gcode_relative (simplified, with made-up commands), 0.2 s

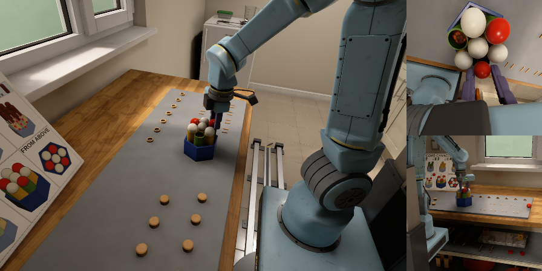R 362 -128 120, 1 -1 -100, 51 -86 1, 28. Base. Camera 291 450 495, 15 -80 -59, -97 -24 8

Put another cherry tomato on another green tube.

G91 G1 X0.3 Y-1.2 Z-1.8 A0.0 B0.0 C0.0 S27.0
